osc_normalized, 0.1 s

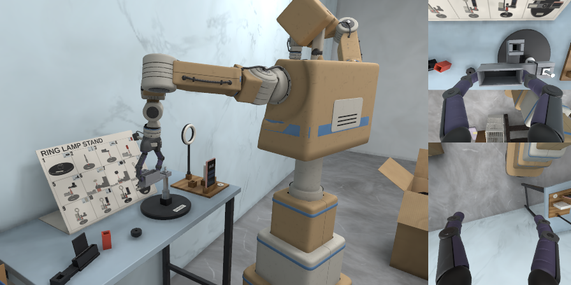R 352 -336 450, 1 0 -100, 0 100 0, 126, tips 0 -74 146, 0 74 147. L 333 487 170, 10 4 -99, 35 -94 0, 68, tips 0 44 146, 0 -41 146. Base. Camera -589 962 555, 74 -62 -25, -64 -77 3

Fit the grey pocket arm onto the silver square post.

[0.000, 0.000, 0.000, 0.000, 0.000, 0.000, -1.00, 0.000, 0.000, 0.000, 0.000, 0.000, 0.000, 0.003, 0.001, -0.067, 0.000, 0.000, 0.000, 0.15, 0.000, 0.000, 0.000, 0.000, 0.000, 0.000, 0.000, 0.000, 0.000]
